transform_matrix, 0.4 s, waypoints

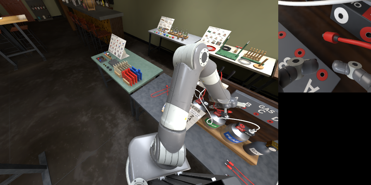R 250 -631 1045, -5 -80 -60, 62 45 -64, 23, tips 0 -23 158, 30 126 155, 0 23 160, -30 127 154. Base. Camera 16 141 1668, 62 -12 -77, -19 -98 0
matrix: -0.780 0.624 -0.046 0.250 0.406 0.449 -0.796 -0.631 -0.476 -0.640 -0.604 1.045; gripper: 0.023; thumb: 0.000 -0.023 0.158; index: 0.030 0.126 0.155; middle: 0.000 0.023 0.160; ring: -0.030 0.127 0.154
base: 0.000 0.000 0.000

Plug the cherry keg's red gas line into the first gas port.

matrix: -0.796 0.604 -0.033 0.247 0.378 0.455 -0.806 -0.629 -0.472 -0.654 -0.591 1.044; gripper: 0.021; index: 0.030 0.130 0.151; middle: 0.000 0.022 0.160; ring: -0.030 0.128 0.154
